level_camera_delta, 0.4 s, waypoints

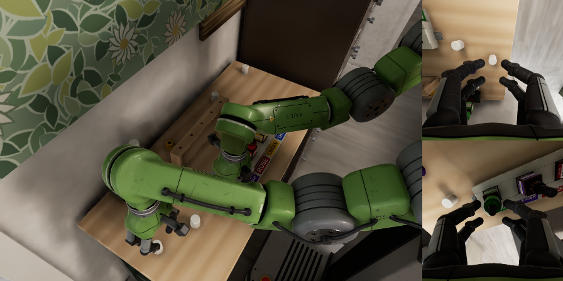R 62 673 383, 0 100 0, 78 0 62, 38, tips 19 -27 147, 18 27 147, -18 26 146, -18 -27 147. L -110 623 233, 0 100 0, -53 0 -85, 28, tips 18 22 147, 18 -22 147, -18 -22 147, -18 22 147. Base. Camera 763, 1 78 62, 100 -2 0

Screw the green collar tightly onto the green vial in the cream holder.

R506500515500390500501t500500500i500500500m500500499r500500499 L500500500500500500499t500500500i500500500m500500500r500500500
